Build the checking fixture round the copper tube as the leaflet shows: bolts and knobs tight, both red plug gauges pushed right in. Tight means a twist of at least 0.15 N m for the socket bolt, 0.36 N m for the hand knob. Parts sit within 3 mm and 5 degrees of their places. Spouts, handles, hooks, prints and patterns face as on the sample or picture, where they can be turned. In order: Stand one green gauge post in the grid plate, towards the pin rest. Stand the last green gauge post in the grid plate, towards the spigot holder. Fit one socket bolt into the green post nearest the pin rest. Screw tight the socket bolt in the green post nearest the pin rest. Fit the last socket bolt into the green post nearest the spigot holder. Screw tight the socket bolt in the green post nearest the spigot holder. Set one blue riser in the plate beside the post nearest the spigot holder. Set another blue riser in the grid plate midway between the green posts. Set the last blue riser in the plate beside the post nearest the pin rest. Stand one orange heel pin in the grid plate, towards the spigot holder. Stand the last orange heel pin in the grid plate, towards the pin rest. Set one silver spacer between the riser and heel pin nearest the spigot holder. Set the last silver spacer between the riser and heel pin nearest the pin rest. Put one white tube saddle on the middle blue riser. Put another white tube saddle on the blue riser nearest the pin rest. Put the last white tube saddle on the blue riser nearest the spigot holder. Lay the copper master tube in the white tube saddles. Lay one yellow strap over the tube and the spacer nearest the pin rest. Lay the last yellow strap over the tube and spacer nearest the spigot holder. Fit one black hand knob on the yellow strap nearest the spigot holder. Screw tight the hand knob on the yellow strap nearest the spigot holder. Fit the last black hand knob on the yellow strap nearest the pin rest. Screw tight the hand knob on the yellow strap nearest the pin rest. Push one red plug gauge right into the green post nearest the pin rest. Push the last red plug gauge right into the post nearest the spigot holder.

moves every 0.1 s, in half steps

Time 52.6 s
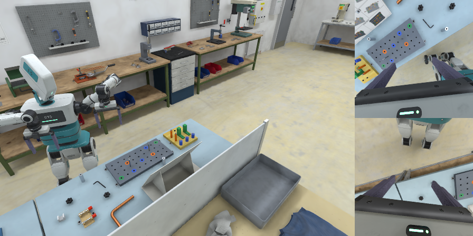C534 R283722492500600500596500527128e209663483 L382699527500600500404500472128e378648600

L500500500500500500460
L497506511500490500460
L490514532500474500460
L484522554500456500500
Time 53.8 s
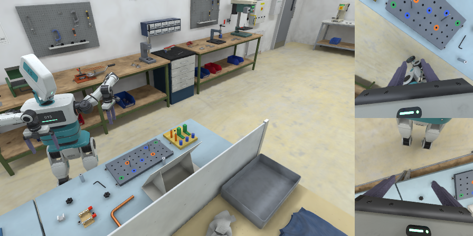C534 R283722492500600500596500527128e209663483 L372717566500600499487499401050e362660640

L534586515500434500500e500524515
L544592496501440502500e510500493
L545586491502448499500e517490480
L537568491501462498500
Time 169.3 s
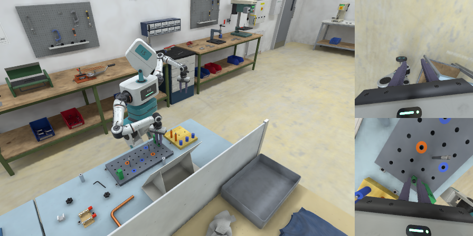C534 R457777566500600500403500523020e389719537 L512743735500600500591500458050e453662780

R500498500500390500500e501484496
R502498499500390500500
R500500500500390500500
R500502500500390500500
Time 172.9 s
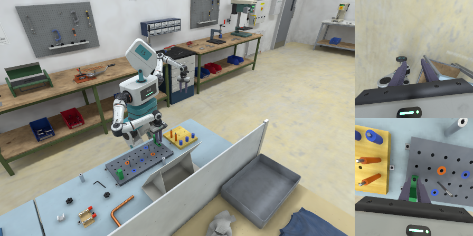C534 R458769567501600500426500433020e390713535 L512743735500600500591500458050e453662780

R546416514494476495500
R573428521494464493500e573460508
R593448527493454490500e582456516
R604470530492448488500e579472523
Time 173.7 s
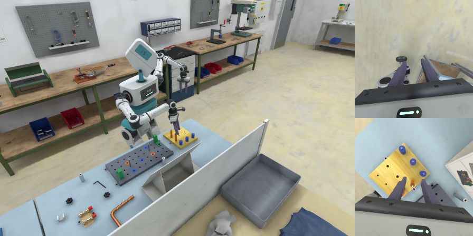C534 R500755579520598498489500401052e420704544 L512743735500600500591500458050e453662780

R612512536499444482500
R611516537501444481500
R602522535503450482500
R572530525502464487500
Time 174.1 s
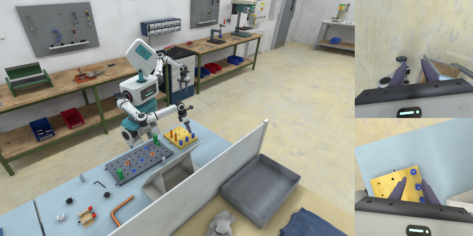C534 R522759587530595509528500404052e432706553 L512743735500600500591500458050e453662780

R541534513502478491500
R518524505
R506508500501498498500
R500502500
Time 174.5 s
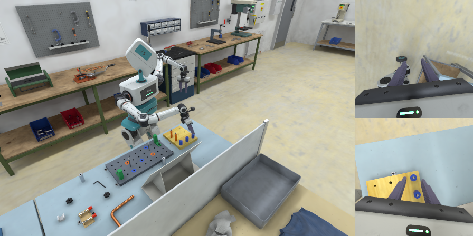C534 R526763588532594511535500406052e434708556 L512743735500600500591500458050e453662780

hold
hold
hold
R505518503
R510538505
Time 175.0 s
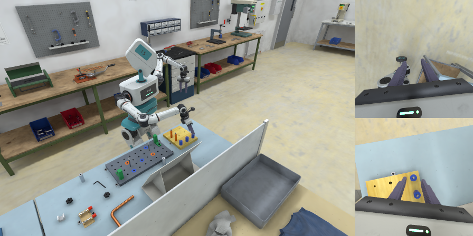C534 R526764588532594512534500406052e434709556 L512743735500600500591500458050e453662780

R512548507
R514548504
R512542505
R511532503499500498460
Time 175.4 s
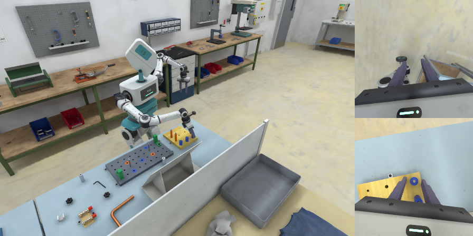C534 R529773590532594512534500406052e436713559 L512743735500600500591500458050e453662780

R506518500500500500460
R502504501500500500460
hold
R500498500500500500460
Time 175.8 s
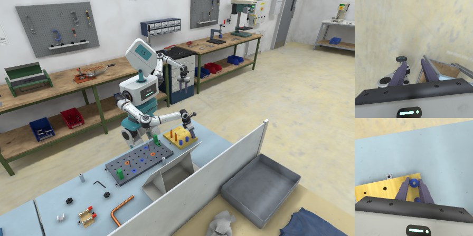C534 R530776590532594512534500406027e437714560 L512743735500600500591500458050e453662780

hold
hold
R500500500
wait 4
R500476500
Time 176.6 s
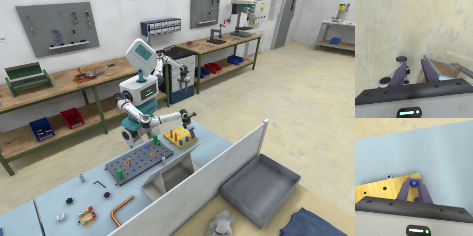C534 R530776590532594512534500406027e437714560 L512743735500600500591500458050e453662780

R498450499
R488422493500492500500
R473408485500480500500
R447416469500462500500
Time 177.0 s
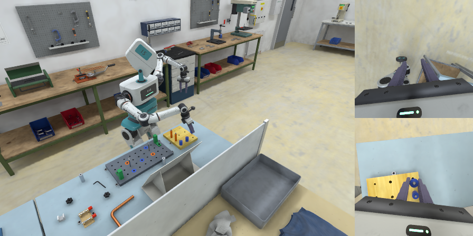C534 R526759588531594515544500410027e435707556 L512743735500600500591500458050e453662780

R423442456500444500500
R405470446502434501500
R395490447501432502500
R389500453501434502500
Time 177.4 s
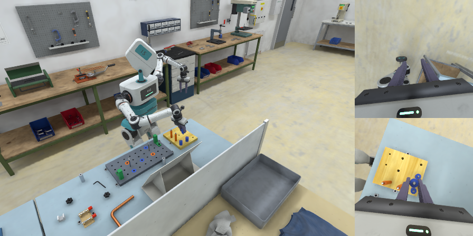C534 R508753578523594526577499436027e421705544 L512743735500600500591500458050e453662780

R384502458501438502500
R382504465501442502500
R381504470501444502500
R380504474499448502500
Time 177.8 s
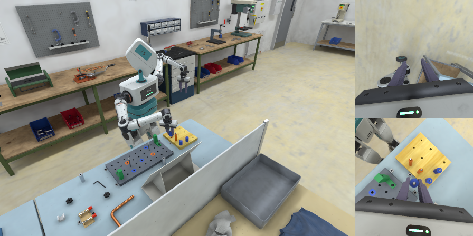C534 R479753569508594533598499480027e404707537 L512743735500600500591500458050e453662780

R379504479499452502500
R376504482501454504500
R376506482501456504500
R379514483501456502500
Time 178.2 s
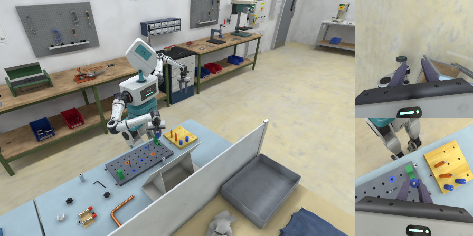C534 R453754564496594533599499514027e385706533 L512743735500600500591500458050e453662780

R383526484501458502500
R392546485501462502500
R407562487501468502500
R440566492501478502500
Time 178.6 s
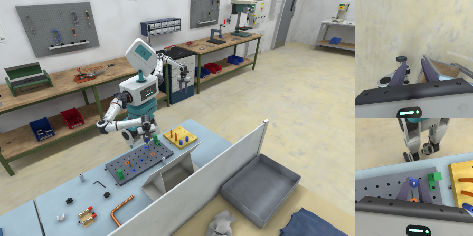C534 R431764561487594531592499540027e366706535 L512743735500600500591500458050e453662780

R472560496501490502500
R491536498
hold
R500500500498500501500
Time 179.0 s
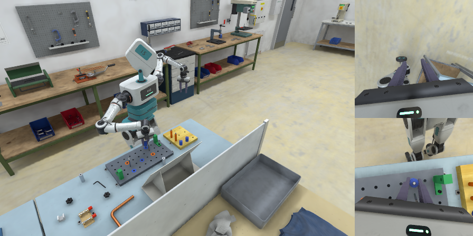C534 R429771561486594531591500542027e363708535 L512743735500600500591500458050e453662780

hold
hold
R500500500
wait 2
R500508500
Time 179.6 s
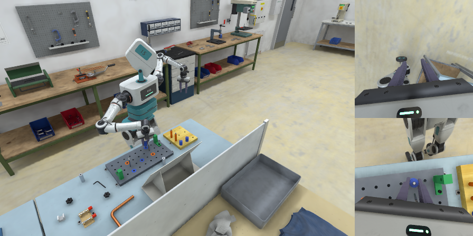C534 R429771561486594531591500542027e364708535 L512743735500600500591500458050e453662780

R499518498
R499522498
R502520499
R500520500
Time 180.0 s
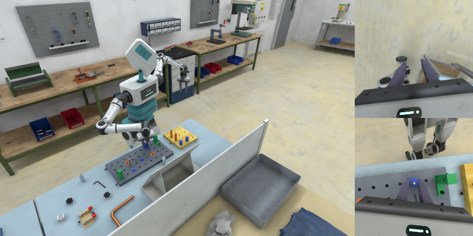C534 R429775561486594531591500542027e364709536 L512743735500600500591500458050e453662780

R500520500
R500512500
R500504500
hold
hold
R500500500
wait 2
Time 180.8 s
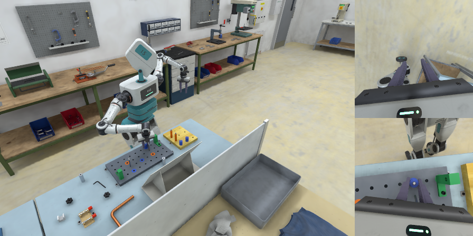C534 R429777561486594531591500542027e364710536 L512743735500600500591500458050e453662780

hold
R500500500500500500515
hold
hold
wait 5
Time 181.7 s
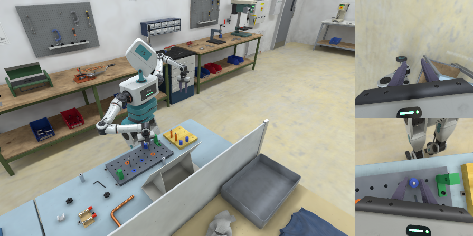C534 R429777561486594531591500542042e364710536 L512743735500600500591500458050e453662780

R500478500
R502450499
R518422503499508498500
R540410509498516499510
